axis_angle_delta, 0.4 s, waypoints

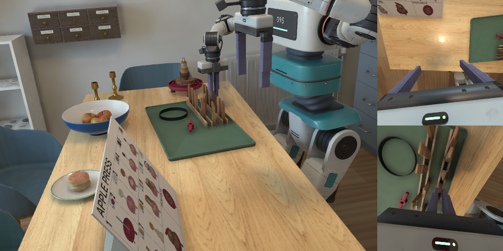R 309 -283 96, 0 0 -100, -100 -6 0, 12. L 420 320 356, 0 0 -100, 0 -100 0, 128. Base. Camera 863 1198 640, -25 -88 -40, -95 30 -6

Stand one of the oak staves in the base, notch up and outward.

right position: -0.1 -0.8 8.6; rotation: -0.02 -0.03 1.00 0.7; gripper: 0.0
left position: 0.0 0.0 0.0
base: 0.0 0.0 0.0
